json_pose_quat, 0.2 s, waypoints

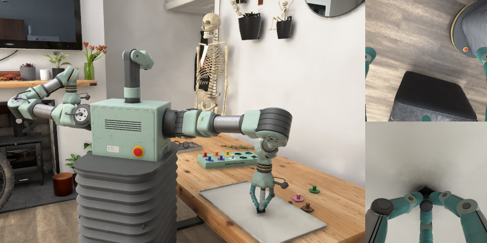R 101 -522 35, 0 0 -100, -52 86 0, 12, tips 0 -14 147, 12 7 147, -12 7 147. L 276 458 287, 0 0 -100, 0 -100 0, 142, tips 0 82 147, 71 -41 147, -71 -41 147. Base. Camera -1037 -480 609, 95 25 -21, 25 -97 2
{"right": {"position": [0.101, -0.522, 0.035], "rotation": [0.000, -0.268, 0.963, 0.000], "gripper": 0.012, "thumb": [0.000, -0.014, 0.147], "index": [0.012, 0.007, 0.147], "middle": [-0.012, 0.007, 0.147]}, "left": {"position": [0.276, 0.458, 0.287], "rotation": [0.001, -1.000, 0.000, 0.001], "gripper": 0.142, "thumb": [0.000, 0.082, 0.147], "index": [0.071, -0.041, 0.147], "middle": [-0.071, -0.041, 0.147]}, "base": [0.000, 0.000, 0.000]}

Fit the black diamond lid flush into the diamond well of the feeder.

{"right": {"position": [0.101, -0.522, 0.066], "rotation": [0.001, -0.265, 0.964, 0.000], "gripper": 0.011, "thumb": [0.000, 0.010, 0.131], "index": [-0.018, -0.011, 0.121], "middle": [0.018, -0.010, 0.121]}, "left": {"position": [0.277, 0.458, 0.287], "rotation": [0.000, -1.000, 0.000, 0.000]}}
